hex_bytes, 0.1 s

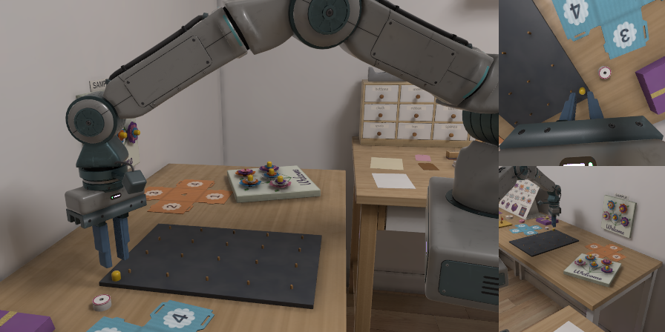R -225 324 608, -1 100 0, -62 0 -78, 21. Base. Camera 1175, -1 28 96, 100 2 0

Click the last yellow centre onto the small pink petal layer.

7FD80A803800800800CFF800800800
